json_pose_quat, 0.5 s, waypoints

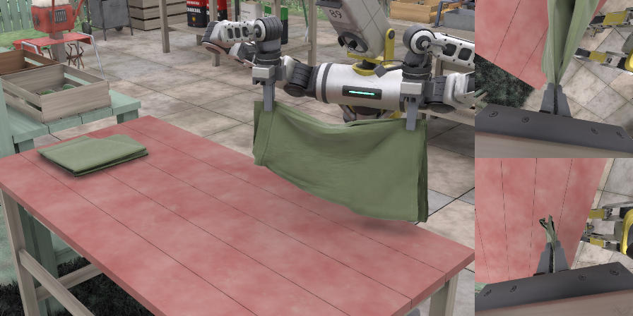R 368 -188 1092, -1 1 -100, -100 -1 1, 5. L 370 192 1090, 0 0 -100, -100 0 0, 4. Base. Camera 1772 414 1609, -82 -41 -40, -44 90 -3
{"right": {"position": [0.368, -0.188, 1.092], "rotation": [0.001, 0.709, -0.705, -0.006], "gripper": 0.005}, "left": {"position": [0.370, 0.192, 1.090], "rotation": [0.001, -0.708, 0.706, 0.003], "gripper": 0.004}, "base": [0.000, 0.000, 0.000]}

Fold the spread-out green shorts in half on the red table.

{"right": {"position": [0.367, -0.189, 1.093], "rotation": [0.000, 0.708, -0.706, -0.005], "gripper": 0.004}, "left": {"position": [0.370, 0.191, 1.091], "rotation": [0.001, -0.707, 0.707, 0.002], "gripper": 0.000}, "base": [-0.133, 0.017, -0.262]}
